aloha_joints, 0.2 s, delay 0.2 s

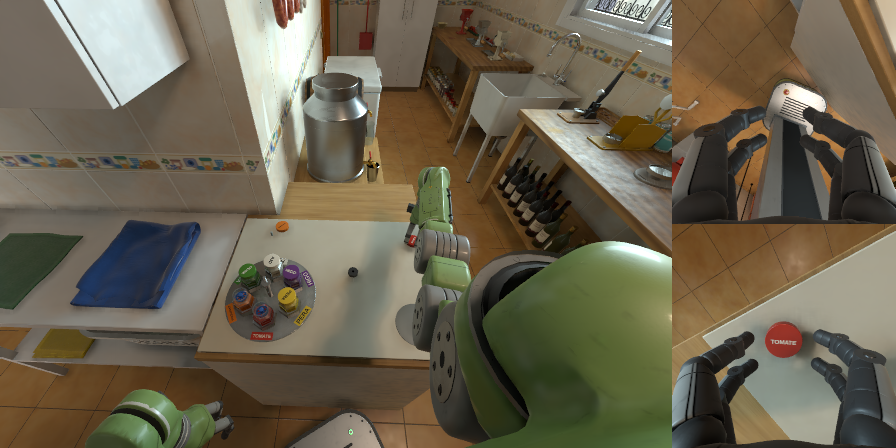R joints 41 38 25 27 144 111 -23, 515 -573 55, -1 1 -100, -59 81 1, 65, tips 18 -40 147, 18 41 147, -18 41 147, -18 -40 146. L joints -3 -60 52 121 119 149 -127, 243 187 99, 0 0 -100, 36 -93 0, 40, tips 18 28 147, 18 -28 146, -18 -28 146, -18 28 147. Torso joints 801. Base. Camera 103 -38 777, 61 -30 -74, -45 -89 0
[-0.057, -1.048, 0.908, 2.120, 2.075, 2.602, -2.213, 0.32, 0.018, 0.028, 0.147, 0.018, -0.028, 0.146, -0.018, -0.028, 0.146, -0.018, 0.028, 0.147, 0.712, 0.662, 0.442, 0.475, 2.514, 1.934, -0.394, 0.52, 0.018, -0.040, 0.147, 0.018, 0.041, 0.147, -0.018, 0.041, 0.147, -0.018, -0.040, 0.146, 0.801, 0.000, 0.000, 0.000]

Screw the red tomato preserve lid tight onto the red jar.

[-0.058, -1.048, 0.908, 2.119, 2.074, 2.603, -2.212, 0.31, 0.018, 0.028, 0.147, 0.018, -0.028, 0.147, -0.018, -0.028, 0.147, -0.018, 0.028, 0.147, 0.716, 0.668, 0.433, 0.475, 2.516, 1.921, -0.398, 0.52, 0.018, -0.041, 0.147, 0.018, 0.041, 0.147, -0.018, 0.041, 0.147, -0.018, -0.041, 0.147, 0.801, 0.000, 0.000, 0.000]
